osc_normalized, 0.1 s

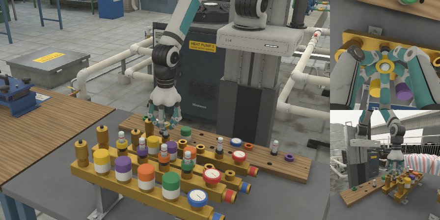R 638 -100 142, 0 1 -100, 66 75 0, 26, tips 0 -21 146, 20 -7 146, 13 17 146, -12 17 146, -20 -8 145. Base. Camera 1520 390 712, -78 -43 -45, -49 87 0

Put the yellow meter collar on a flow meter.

[0.001, -0.002, -0.057, 0.000, 0.000, 0.000, 0.86, 0.000, 0.000, 0.000, 0.000, 0.000, 0.000, 0.000, 0.000, 0.000, 0.000, 0.000, 0.000, 0.000, 0.000, 0.000, 0.000, 0.000, 0.000]
